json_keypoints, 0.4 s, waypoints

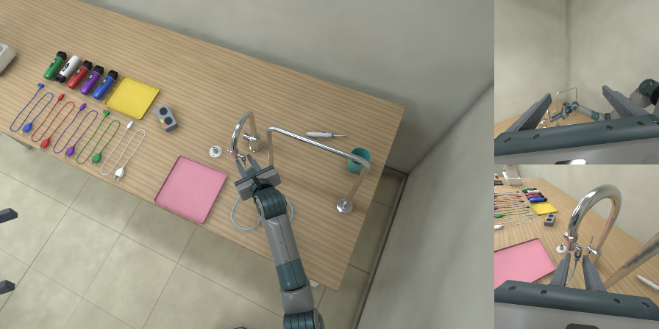R 776 -329 161, 82 15 -56, 18 -98 0, 30. L 512 111 657, 11 -99 -7, -98 -12 19, 128. Camera 302 -325 1226, 40 -1 -92, -24 -97 -9
{"right": {"points": [677.8, -347.3, 227.9, 771.1, -304.5, 160.8, 780.3, -353.7, 160.9]}, "left": {"points": [499.4, 230.1, 665.0, 440.0, 102.3, 670.2, 584.4, 119.8, 642.8]}}

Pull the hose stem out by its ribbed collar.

{"right": {"points": [677.4, -347.4, 221.3, 773.9, -319.2, 154.9, 777.5, -339.0, 154.9]}, "left": {"points": [499.6, 229.2, 665.1, 440.1, 101.5, 670.4, 584.5, 118.9, 642.9]}}
